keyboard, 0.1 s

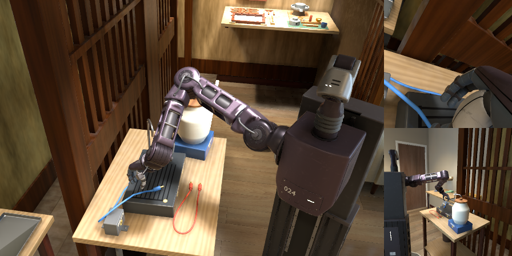R -174 849 883, -3 100 -2, -75 -1 66, 30, tips 13 18 104, 19 60 105, 5 61 105, -8 34 56, -18 33 50. Base. Camera 980, 1 57 82, 100 -2 0

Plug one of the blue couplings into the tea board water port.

> d4 r1 w2 e4 l1 x7 thumb 1 10 -1 index 0 -6 -1 middle 0 -6 -1 ring 0 0 -2 little 1 0 -1
